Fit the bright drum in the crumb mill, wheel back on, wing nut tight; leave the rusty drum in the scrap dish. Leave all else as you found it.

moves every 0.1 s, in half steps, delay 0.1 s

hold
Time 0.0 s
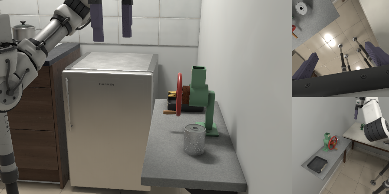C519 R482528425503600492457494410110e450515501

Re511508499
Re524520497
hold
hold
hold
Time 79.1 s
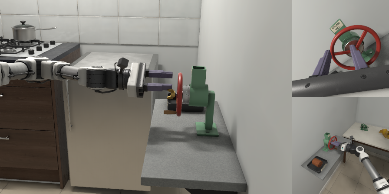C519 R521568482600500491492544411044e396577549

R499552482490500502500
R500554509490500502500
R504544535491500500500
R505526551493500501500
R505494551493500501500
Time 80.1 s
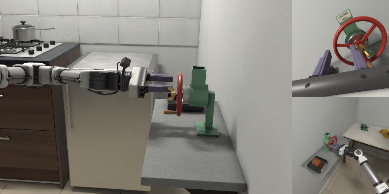C519 R522570488600500491491529405044e392582548

R496510452491500500500e529530485
R496536461491500500500e517550482
R498554481491500500500
R502556505491500500500
R503544532490500502500
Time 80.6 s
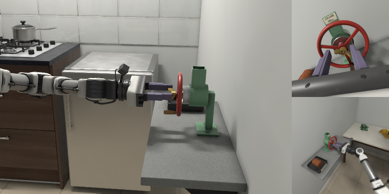C519 R521577479600500492492521403044e397591545

R503522550492500503500
R503490550493500501500
R505466537491500500500
R502452519491500500500
R501448498493500501500
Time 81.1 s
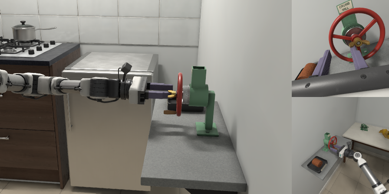C519 R522577489600500491491512401045e391592546

R499460469491500500500
R497484450491500500500
R497516450491500500500e527542479
R497538463491500500500e511560476
R498554481491500500500
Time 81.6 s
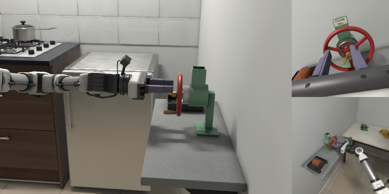C519 R521573481600500491491505400044e397591545

R500554496493500501500
R505518494
R508478486
R506474487
hold
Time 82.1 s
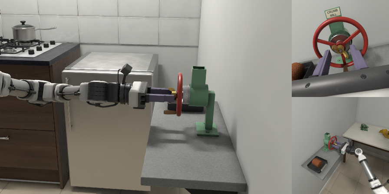C519 R522577478600500491491501400044e398599541

R502498501498500499500
hold
R500500500500500500460
R500502500500500500460
R500500500500500500460
hold
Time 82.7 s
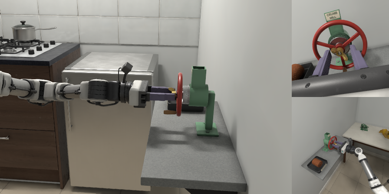C519 R523577478600500491491500400044e399598541

R500500500500500500463
hold
hold
hold
R498502499504500500500
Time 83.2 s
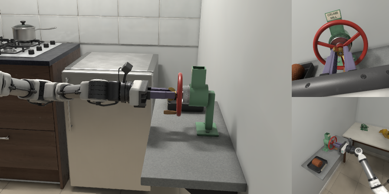C519 R523576478600500492492500400016e399598542

R498502499529500498500
R498502499557500495500
R498502499571500495500
R500502500573500494500e510412522
R500502500573500494500e510416516
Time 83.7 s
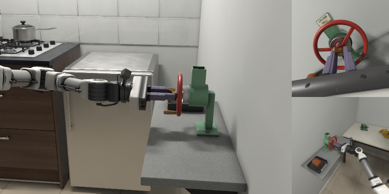C519 R523576478600500492493541409015e400586546

R499502502571500495500
R499502502554500496500
R499502502536500499500
R499502502529500500500
R499502502527500499500
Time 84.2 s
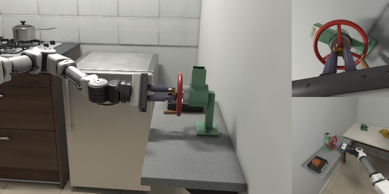C519 R523576477600500491495578438016e403568548

R499500502518500499500
hold
hold
R499500502507500499524
hold
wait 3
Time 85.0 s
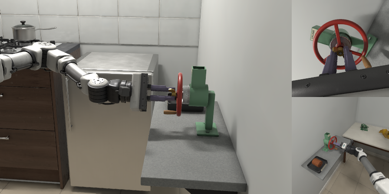C519 R523576478600500491495584446016e403563548

hold
R496500498
R482500501500500500500e484504506
R465498504499500502540e469500510
R447486506500500504540e456474510
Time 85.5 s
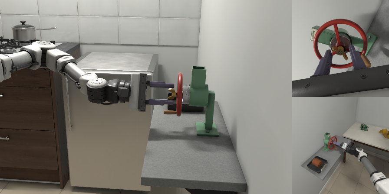C519 R521577478600500491495585448040e402563548

R433474507500500509540e445442510
R429462507501500516540e437408504
R431454506502500521527e430382494
R446460504502500519500e440394486
R463474503500500513500e457428484
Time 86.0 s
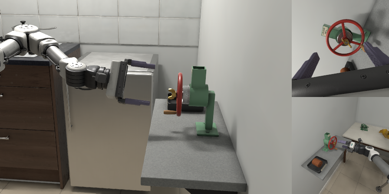C519 R504569480599511491486585449110e386544550

R484488501
hold
hold
hold
hold
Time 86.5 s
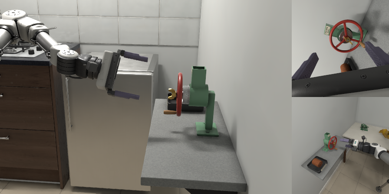C519 R499566480598517491481584449110e380535548

hold
hold
hold
hold
hold
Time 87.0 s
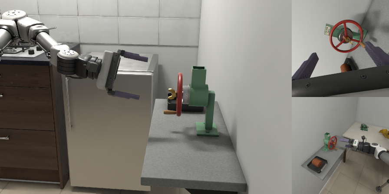C519 R499565480598517491481584449110e380535548

done
